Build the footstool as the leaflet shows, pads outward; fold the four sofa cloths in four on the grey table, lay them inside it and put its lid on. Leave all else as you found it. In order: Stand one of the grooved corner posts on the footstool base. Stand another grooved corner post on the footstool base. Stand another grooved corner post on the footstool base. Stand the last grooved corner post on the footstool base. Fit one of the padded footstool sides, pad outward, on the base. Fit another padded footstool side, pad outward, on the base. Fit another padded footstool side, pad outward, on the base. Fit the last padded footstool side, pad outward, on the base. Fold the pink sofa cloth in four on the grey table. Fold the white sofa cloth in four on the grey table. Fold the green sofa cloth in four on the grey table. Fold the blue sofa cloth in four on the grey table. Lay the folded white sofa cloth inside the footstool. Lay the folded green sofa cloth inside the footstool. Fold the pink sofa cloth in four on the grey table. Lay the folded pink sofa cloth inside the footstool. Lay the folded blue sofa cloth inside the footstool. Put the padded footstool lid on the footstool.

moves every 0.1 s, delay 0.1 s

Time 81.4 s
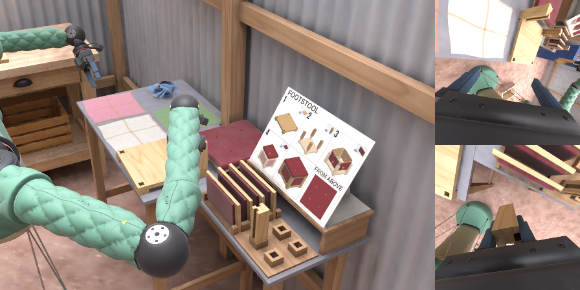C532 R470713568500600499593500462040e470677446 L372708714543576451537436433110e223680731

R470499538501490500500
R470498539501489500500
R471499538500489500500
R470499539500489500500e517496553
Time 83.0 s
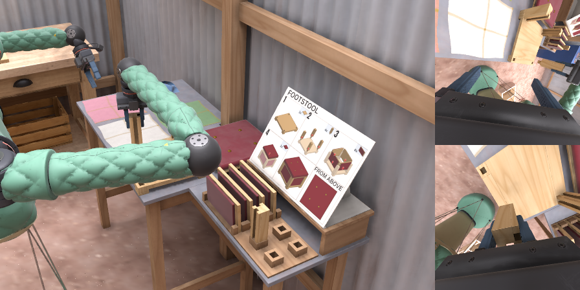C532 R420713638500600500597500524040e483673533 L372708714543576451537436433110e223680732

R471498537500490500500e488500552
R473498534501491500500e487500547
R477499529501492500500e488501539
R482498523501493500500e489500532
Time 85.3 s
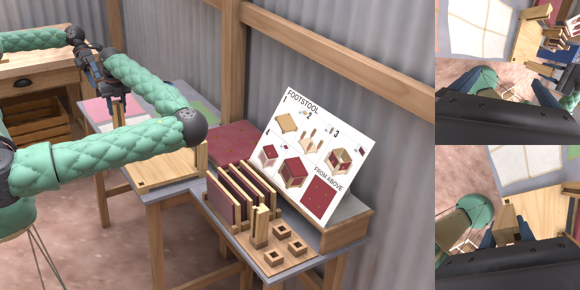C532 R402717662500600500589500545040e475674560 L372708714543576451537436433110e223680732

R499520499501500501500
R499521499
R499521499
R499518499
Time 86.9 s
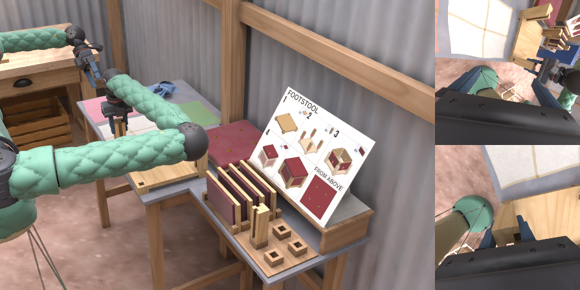C532 R401736662500600500589500545040e475684560 L372708714543576451537436433110e223681732

R500503499
R500504498
R500503498
R499503499
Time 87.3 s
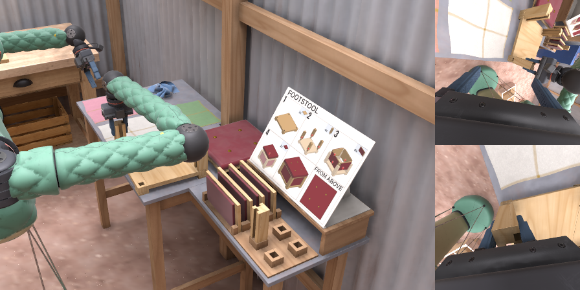C532 R401738662499600501589500545040e475686560 L372708714543576451537436433110e223681732

R499504499
R500504499
R500504498
R499504498
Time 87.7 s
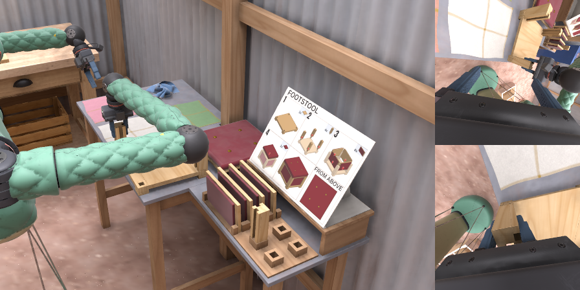C532 R402741663500600500589500545040e475687560 L372708714543576451537436433110e223681732

R499504498
R500503499
R500505499
R500507499
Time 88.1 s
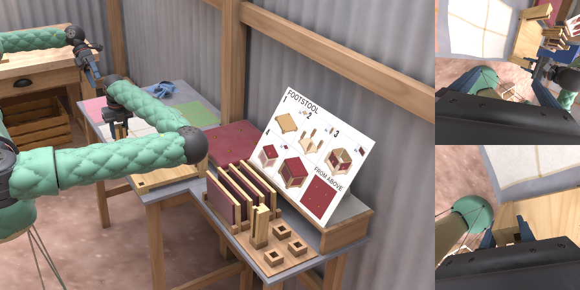C532 R401741662500600500589500545040e475688560 L372708714543576451537436433110e223681732

R500508499
R500499499
hold
hold
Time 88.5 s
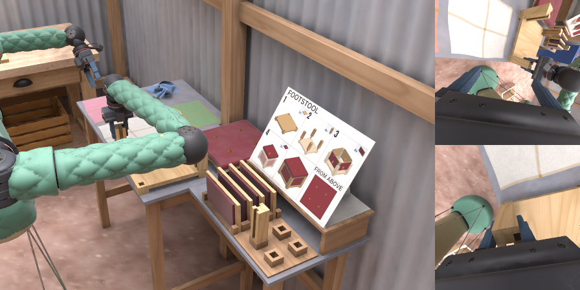C532 R402741663499600500589500545040e475688560 L372708714543576451537436433110e223681732

hold
hold
hold
R499499498500500500523
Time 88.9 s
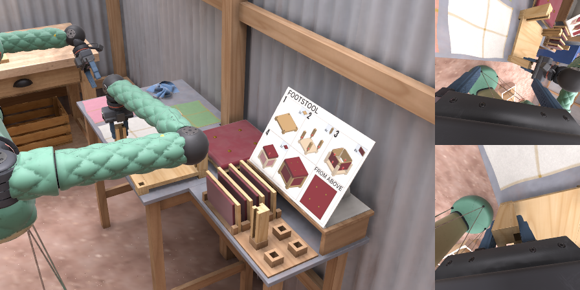C532 R402741663500600501589500545040e475688560 L372708714543576451537436433110e223681732

hold
hold
hold
hold
hold
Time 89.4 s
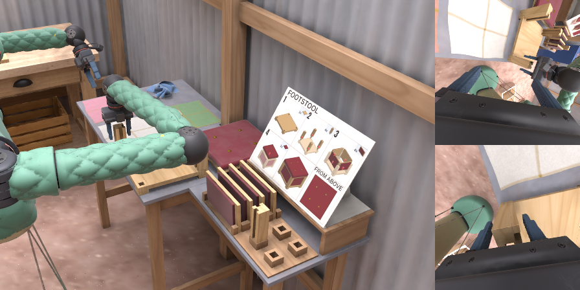C532 R401742662500600501589500545063e475688560 L372708714543576451537436433110e223681732

R500494499
R500489499
R500482499
R500477498
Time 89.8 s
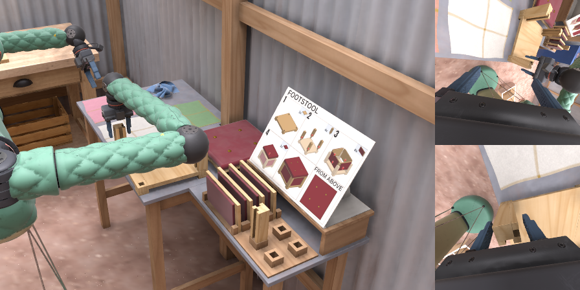C532 R402738663500600501589500545063e475686560 L372708714543576451537436433110e223681732

R500470499
R501467498
R506468493
R513472486499499500500
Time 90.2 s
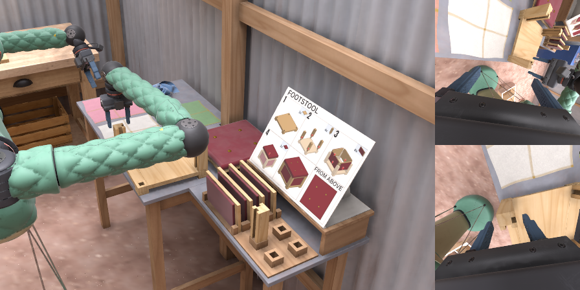C532 R403725662500600501589500545063e476679558 L372708714543576451537436433110e223681732

R523483476e509492475
R531492468e513497462
R535498465
R535499465
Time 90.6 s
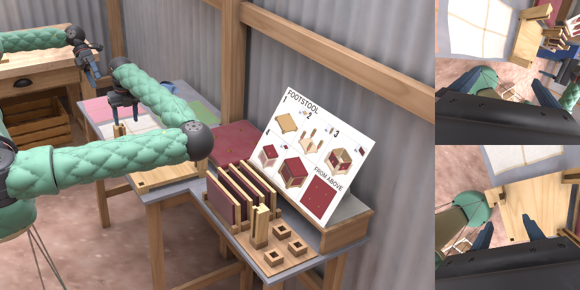C532 R415721650500600500589500546063e481677543 L372708714543576451537436433110e223680732

R535499464
R535499465
R535499465
R535499465e504502457
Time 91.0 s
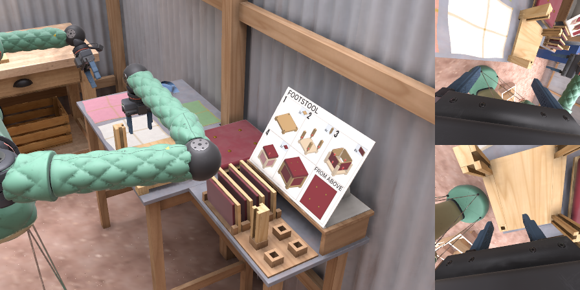C532 R430721635500600500589500546063e485679522 L372708714543576451537436433110e223680731

R536499464500499499500e503501454
R535498465e501502457
R535498464e499502458
R535499464
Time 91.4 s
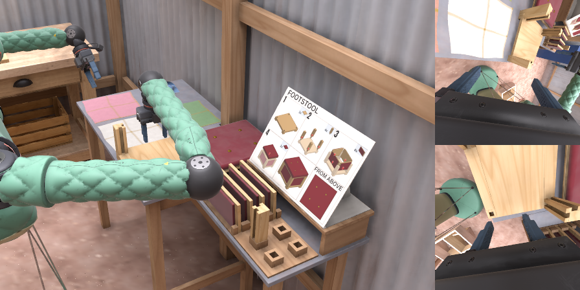C532 R446721620500600500589500546063e485679501 L372708714543576451537436433110e223681732

R535499465
R535499466
R535499465500500500500
R535499464e493503463
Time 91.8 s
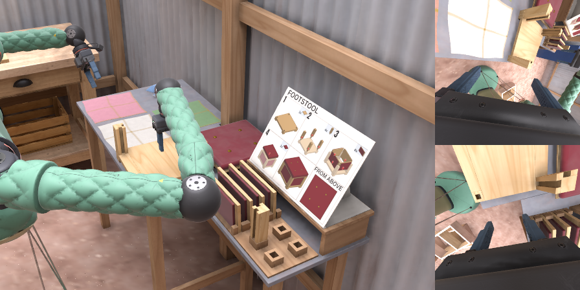C532 R461721606500600500589500547063e483681482 L372708714543576451537436433110e223681732

R535498464e492500464 Le505500503
R535499464e491501467
R535500465e490504468
R535497465500499500500e490501470 Le506502503
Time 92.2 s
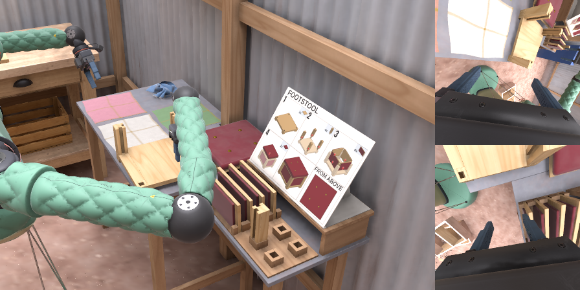C532 R476721591500600500588500547063e478681465 L372708714543576451537436433110e223681731

R535499464e490504472
R536497464e489501473
R535501464e490503477
R535499464500500499500e490503479
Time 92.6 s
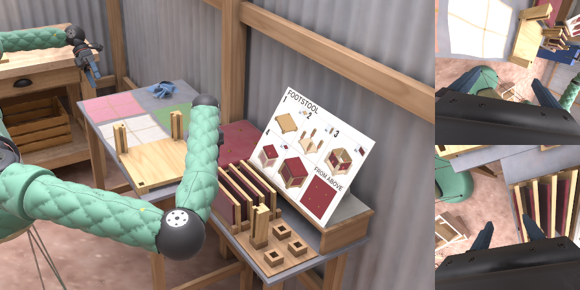C532 R492721576499600500588501547063e473682452 L372708714543576451537436433110e223681731

R535498466e490501479
R535500464e490501481
R535499464e491502483
R535498465e492501486
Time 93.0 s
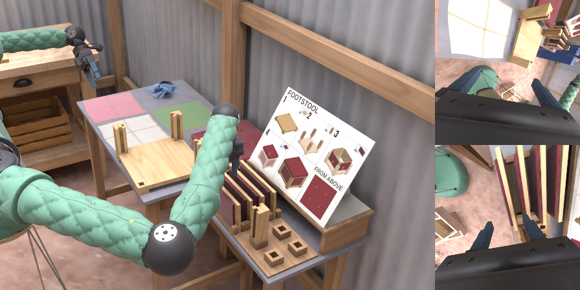C532 R507721561500600500588500547063e468682442 L372708714543576451537436433110e223681731

R535499465e493500488
R535499465e494502490
R535499465500499500500e494502490
R533501466500499500497e496501494
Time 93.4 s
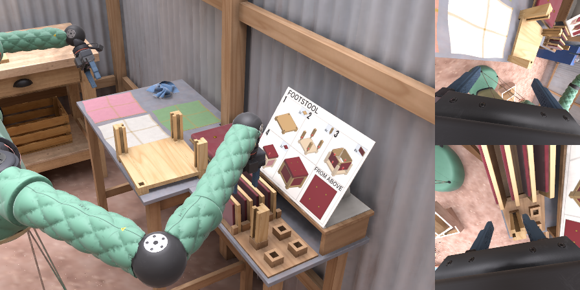C532 R522721547499600500588500548063e464682435 L372708714543576451537436433110e223681731

R527509472e497503495
R519520480e499506498
R510528489
R503531496500500499497
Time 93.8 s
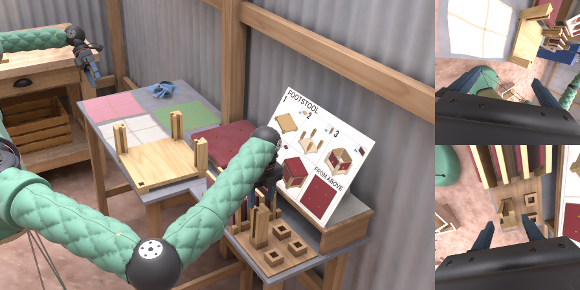C532 R531728538499600500588500548060e462684432 L372708714543576451537436433110e223681731

R499530499
R498523500
R499517499
R499511499
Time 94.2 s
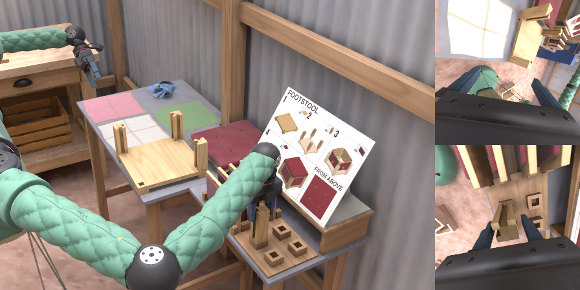C532 R531740538500600500588500548057e462687432 L372708714543576451537436433110e223681731

R499505499
hold
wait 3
R499499500
hold
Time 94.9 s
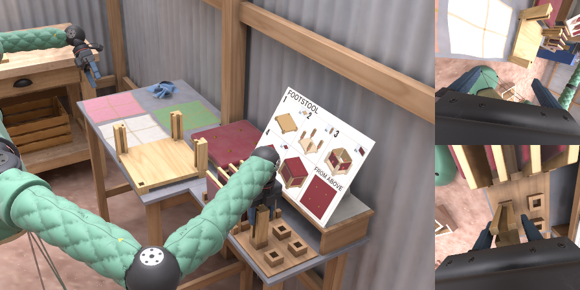C532 R531741538500600500588500548057e462688432 L372708714543576451537436433110e223681731

R499499500
hold
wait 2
R498499500500500500491
R497500500
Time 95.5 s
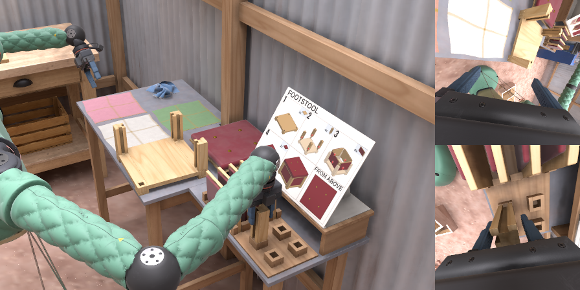C532 R531741538500600500588500548050e462688432 L372708714543576451537436433110e223681731

hold
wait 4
R499498499500500500460
R499498499500500500460
R499499500500500500460
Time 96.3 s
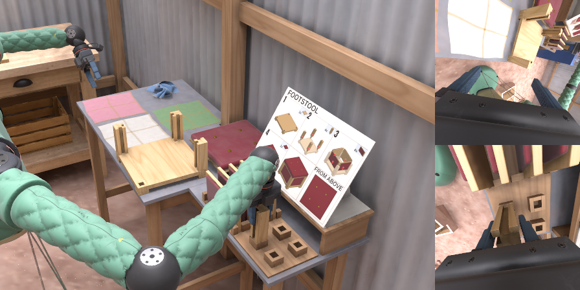C532 R530741539500600500588500548044e462688432 L372708714543576451537436433110e223681731

R500499500500500500490
R500499499500500500490
R499499499500500500490
R499499499
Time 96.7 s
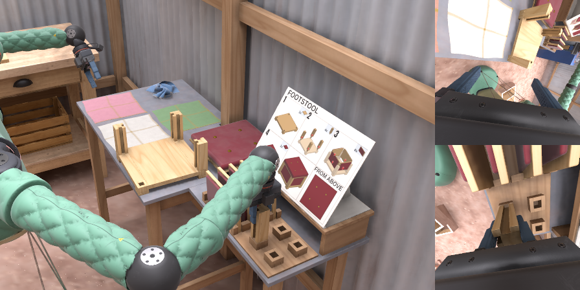C532 R530741539500600500588500548040e462688432 L372708714543576451537436433110e223681731

hold
hold
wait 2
R499495499
R499489499
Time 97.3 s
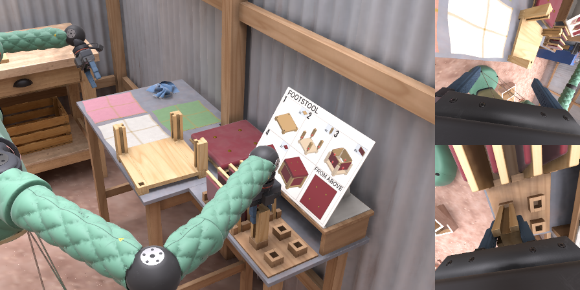C532 R530741539500600500588500548040e462688432 L372708714543576451537436433110e223681731

R499482499
R499477499
R499471499e504489505
R498466499e503490505
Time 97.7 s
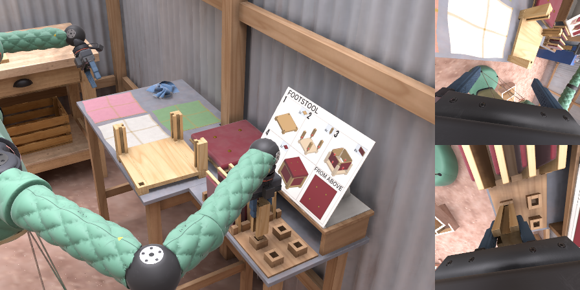C532 R530732538500600500588500548040e462685432 L372708714543576451537436433110e223681731

R492464499500503500500e503492503
R483467499500505500500e499492499
R473473499500508500500
R464480499500511500500
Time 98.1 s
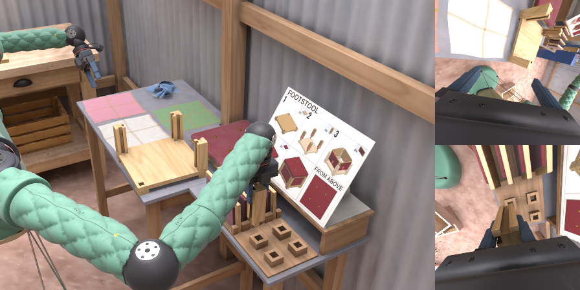C532 R524719538500600500591500542040e460681430 L372708714543576451537436433110e223681731

R456487499500514500500
R453490499500515500500
R454492504500515501500
R456494509501516501500
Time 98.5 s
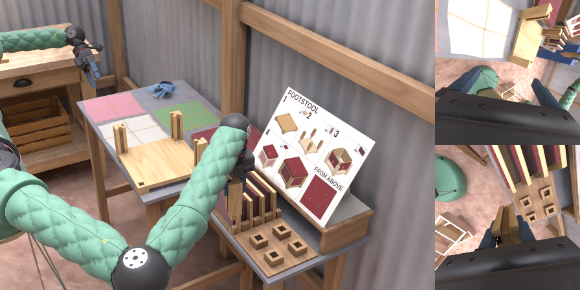C532 R505714539501600500598499522040e456681424 L372708714543576451537436433110e223681731

R458495517500517501500e504496505
R460496524500517500500
R462496531500517500500
R464497533501518501500
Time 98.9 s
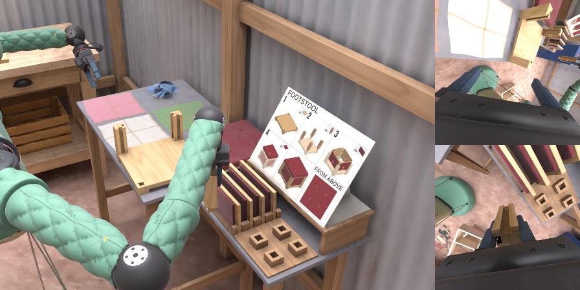C532 R488713549501600500600499496040e459679428 L372708714543576451537436433110e223680732

R466497533501517501500
R465498533500518501500e520496531
R465497533500518500500e520494533
R465497534501517500500e519494533
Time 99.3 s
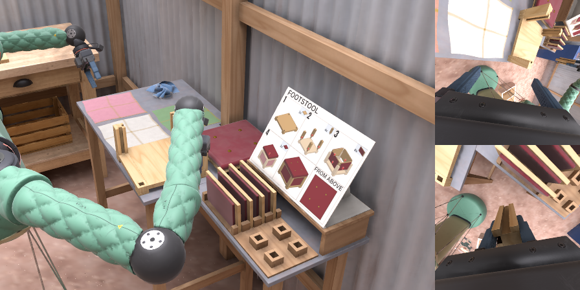C532 R473712563501600499595499470040e466678439 L372708714543576451537436433110e223680732

R466497533501517500500 Le505502503
R466496532500518501500
R465496533500518501500
R465498533500517500500
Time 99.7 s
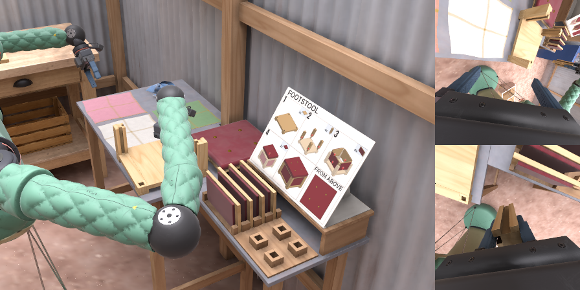C532 R459712578500600499584500446040e474674455 L372708714543576451537436433110e223681732

R465497534501517500500
R466496533501518500500
R466497532501518500500
R467497531500517500500
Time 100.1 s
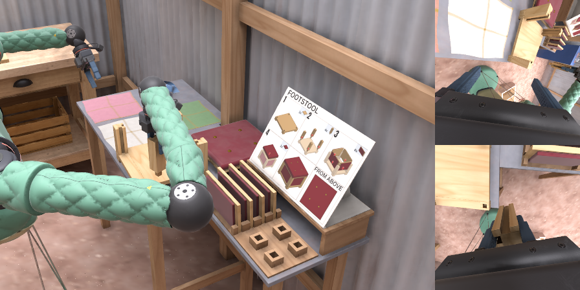C532 R444711593501600500567499426040e480672474 L372708714543576451537436433110e223681732

R470497528500515501500e509492545
R474497524501513501500
R478497519501511500500
R483498515500509500500
